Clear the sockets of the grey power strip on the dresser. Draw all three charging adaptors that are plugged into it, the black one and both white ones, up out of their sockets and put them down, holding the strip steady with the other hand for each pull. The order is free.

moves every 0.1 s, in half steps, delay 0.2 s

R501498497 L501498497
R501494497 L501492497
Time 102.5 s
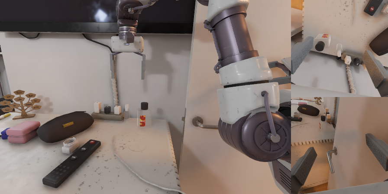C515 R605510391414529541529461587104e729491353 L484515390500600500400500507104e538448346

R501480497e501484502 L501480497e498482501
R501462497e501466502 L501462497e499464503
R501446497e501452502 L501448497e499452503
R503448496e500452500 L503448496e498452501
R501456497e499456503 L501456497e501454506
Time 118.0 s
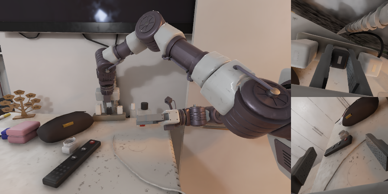C515 R493553376401505489493551585104e628550388 L454568432496594533599500514027e509473378

L521496480500458500500
L520496478501458502500
L519496476501458502500
L518496479501456502500
L516496480501456502500
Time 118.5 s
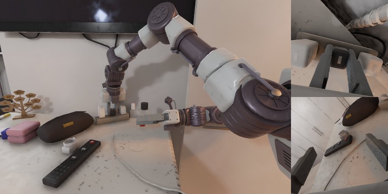C515 R493553376401505489493551585104e628550388 L458568426485595528587499549027e519467380

L516496480501456502500
L516496480501456502500
L516496480501456502500
L516496483499454503500
L516496483499454503500e524498507
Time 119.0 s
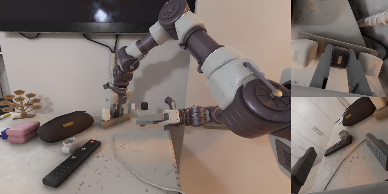C515 R493553376401505489493551586104e627550388 L462568421476595522566499575027e527463381

L517498484499454503500
L518498483501456502500
L517496484501456502500
L517496486501454502500e532512521
L517498486501454502500e533516523
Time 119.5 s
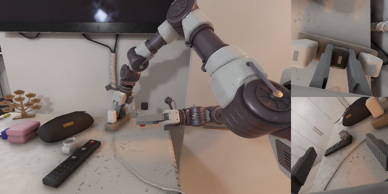C515 R493553376401505489493551586104e627550388 L466568416470595511536500593027e534461382

L517498486501456502500
L519498485500458500500
L518496483500458500500e521514518
L516496483498456501500
L515496481498456501500
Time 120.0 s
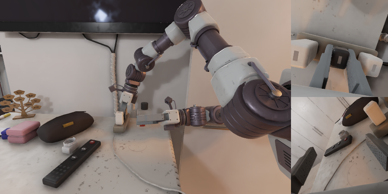C515 R493553376401505489493551585104e627550388 L471568413468595501501500600027e541462385

L516498480498458501500
L516498480500460500500e502510508
R503498496 L515496481500460500500e504514512
L513496482500460500500e499514510
L510498485498466501500
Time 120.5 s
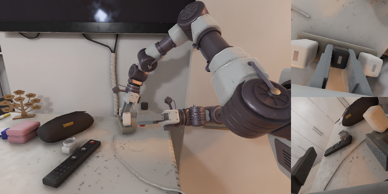C515 R493553376401506489493551585104e627550388 L474568409469594490469500595027e544463387

L509498486497474499500
L506498490499482498500
L504496491500488500500
hold
hold
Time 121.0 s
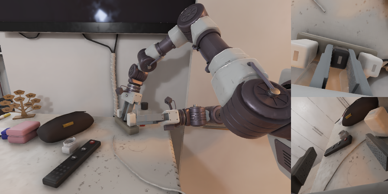C515 R493553376401505489493551585104e627550388 L476568406473595482443500582027e544464388

hold
R501502506500504500500
R500506516501508497500
R498512526501514493500
R497514529501516490500
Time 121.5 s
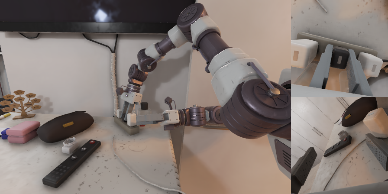C515 R493553376401506490494551586104e627550388 L476568406473594481442500581027e544464388

R500518521501512488500
R503522510501506488500
R505522502501502488500
R506520499501502490500
R506518499500502491500
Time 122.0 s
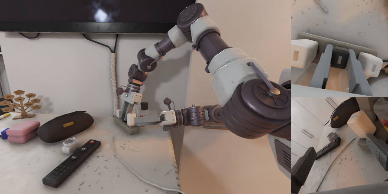C515 R492557382401513499506551586104e627549388 L476568406473594481442500581027e544464388

R506518499
hold
hold
L503490496497498499500
R506516499496500493500 L503482496496498497500
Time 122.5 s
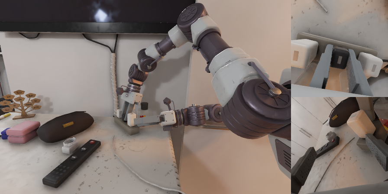C515 R492558382401515500507549587103e626548388 L476568406473594481442500581027e544464388

L503472496
L503468496
L502470499
L501470502503502501500
L503478501
hold
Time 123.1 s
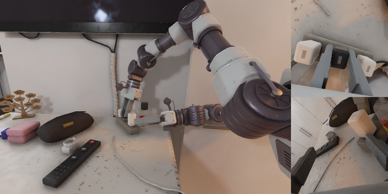C515 R492558382401515499507549587103e626547388 L476563405474594479441502580027e544462386

hold
hold
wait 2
L499500498
hold
hold
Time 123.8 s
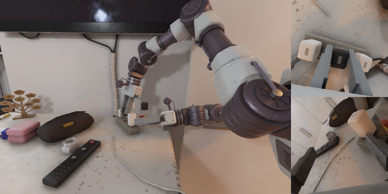C515 R492558382401515499507549587103e626547388 L476560406474595480441500581027e545461385

L500498500
hold
hold
L489500492496502502500
L474502485493504504500
L454510473489506506500
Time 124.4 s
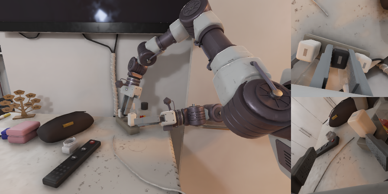C515 R492558382401515499507549587103e626547388 L476561406474595480441500581027e544461385

L442518463488506507500
L430526449489506506500
L424532439
L422532431503500501500
L421528433508496498500
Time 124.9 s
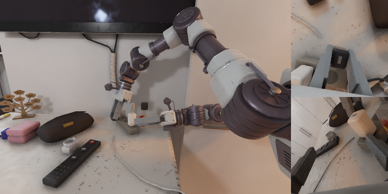C515 R492558382401515499507549587103e626547388 L462565398469591474445505583027e540467389

L426520442512494496500
L434514454512494496500
L452514467511496499500
L470520478506498499500
L485524490
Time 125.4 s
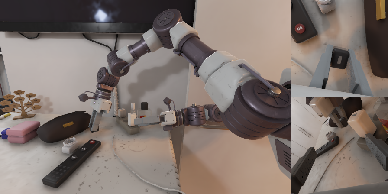C515 R492558382401516500507549587103e626547388 L444571384473594479442501582027e522470384

L494524494
L499516498
L501506497501500502516
hold
hold
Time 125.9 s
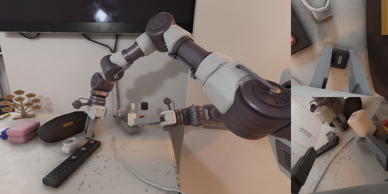C515 R492558382401516499507549587103e626547388 L441576382473594481442500581027e516473383

hold
hold
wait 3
L502486499
L504470500
L510456506500502500500
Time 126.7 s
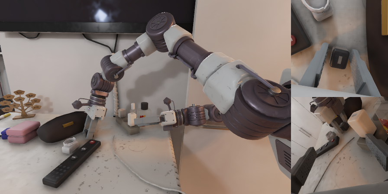C515 R492558382401516499507549587103e626547388 L441576382472594481442499581043e516473383

L521452514496506502500e526474497
L545460526494510506500e555478514
L573470531492514506500
L593466521492512506500
L598454509496508505500
